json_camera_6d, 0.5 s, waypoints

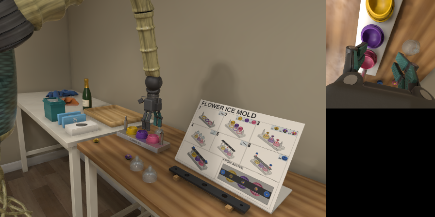R -59 91 1094, -5 97 25, 65 -16 75, 76. Base. Camera 451, 6 -97 -25
{"arm": {"position": [-0.059, 0.091, 1.094], "rotation": [-0.762, -0.202, 0.615, 0.645, -0.159, 0.747], "gripper": 0.076}, "base": [0.000, 0.000, 0.000]}

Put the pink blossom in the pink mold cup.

{"arm": {"position": [0.120, 0.132, 1.110], "rotation": [-0.761, -0.202, 0.616, 0.646, -0.159, 0.746], "gripper": 0.076}, "base": [0.000, 0.000, 0.001]}
